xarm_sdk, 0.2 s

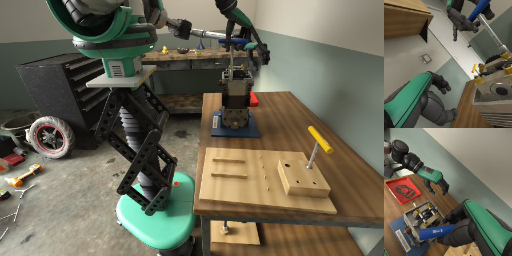R 416 33 1141, -10 11 -99, 94 34 -6, 19, tips 17 20 128, 22 62 128, 5 45 117, -10 46 113, -34 116 93. L 550 154 1043, 30 -51 -81, -37 72 -59, 42, tips 15 -18 124, 21 -75 125, 4 -76 125, -9 -41 57, -21 -41 52. Base. Camera 316 -740 1242, -10 85 -51, 100 8 -6
right.set_servo_cartesian([415.8, 32.6, 1141.0, -176.8, -7.7, 109.5])
right.set_gripper_position(166)
right.move_thumb(16.7, 20.0, 127.5)
right.move_index(21.6, 62.5, 128.5)
right.move_middle(4.9, 45.0, 116.7)
right.move_ring(-10.4, 46.5, 113.3)
right.move_little(-33.7, 116.3, 93.3)
left.set_servo_cartesian([550.3, 154.1, 1043.1, -143.8, 1.5, -151.7])
left.set_gripper_position(375)
left.move_thumb(15.0, -18.1, 124.3)
left.move_index(20.9, -75.3, 125.0)
left.move_middle(3.5, -75.6, 125.3)
left.move_ring(-9.4, -41.2, 57.2)
left.move_little(-21.3, -40.6, 51.8)
base.move(0.0, 0.0, 0.0)

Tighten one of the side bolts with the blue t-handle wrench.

right.set_servo_cartesian([415.4, 31.8, 1142.2, -177.1, -7.5, 108.3])
right.set_gripper_position(596)
right.move_thumb(32.7, -19.0, 119.5)
right.move_index(20.6, 75.5, 129.5)
right.move_middle(5.9, 61.1, 124.7)
right.move_ring(-6.4, 63.5, 121.3)
right.move_little(-33.8, 115.5, 93.8)
left.set_servo_cartesian([549.7, 153.5, 1043.6, -143.8, 1.6, -151.7])
left.move_thumb(14.8, -17.9, 124.1)
left.move_ring(-9.5, -41.3, 57.1)
left.move_little(-20.8, -39.9, 52.3)
base.move(-0.1, 0.0, 0.0)
